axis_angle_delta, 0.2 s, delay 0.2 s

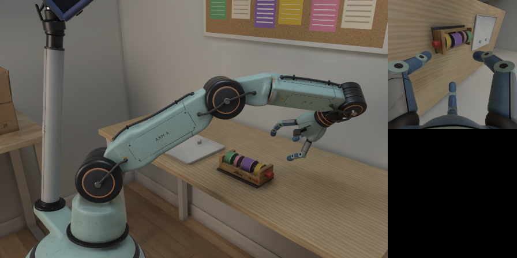R 509 -215 172, -1 69 -72, 51 62 59, 90, tips 0 -53 146, 46 26 146, -45 27 146. Base. Camera -387 -740 629, 63 68 -37, 73 -68 -2

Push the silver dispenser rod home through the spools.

done
